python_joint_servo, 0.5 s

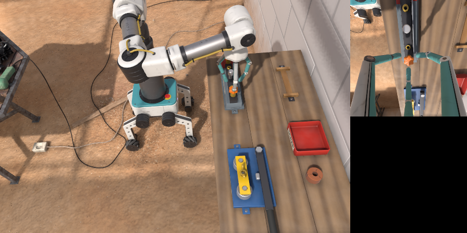R joints 56 86 -43 97 -92 101 -136, 432 -494 969, 0 0 -100, 83 -56 0, 50, tips 0 -31 199, 27 15 199, -27 15 199. Torso joints 323. Base. Camera 294 -1316 1865, -8 60 -80, 99 0 -11
arm.servo_j([0.981, 1.493, -0.746, 1.691, -1.598, 1.756, -2.374])
arm.gripper.move(0.050)
arm.move_thumb(0.000, -0.031, 0.199)
arm.move_index(0.027, 0.015, 0.199)
arm.move_middle(-0.027, 0.015, 0.199)
torso.move(0.323)
base.move(0.000, 0.000, 0.000)

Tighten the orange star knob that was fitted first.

arm.servo_j([0.925, 1.520, -0.772, 1.682, -1.599, 1.666, -2.774])
arm.gripper.move(0.020)
arm.move_thumb(0.000, -0.022, 0.197)
arm.move_index(0.016, 0.009, 0.196)
arm.move_middle(-0.016, 0.009, 0.196)
